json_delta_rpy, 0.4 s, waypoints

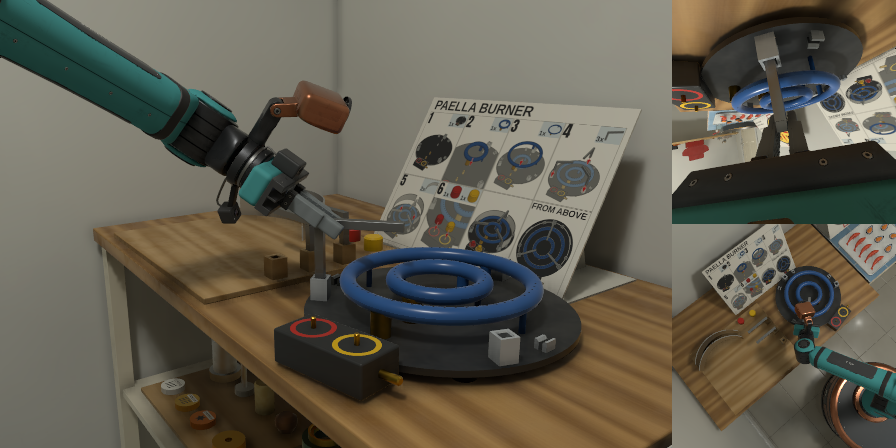R 655 204 122, 67 -49 -55, 59 81 0, 12. Camera 349 -535 327, 37 89 -25, 92 -39 0

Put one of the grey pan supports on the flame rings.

{"arm": {"position": {"x": 0.2, "y": 0.3, "z": -12.5}, "rotation": {"roll": 0.0, "pitch": 0.0, "yaw": -0.1}, "grip": 0.00}}
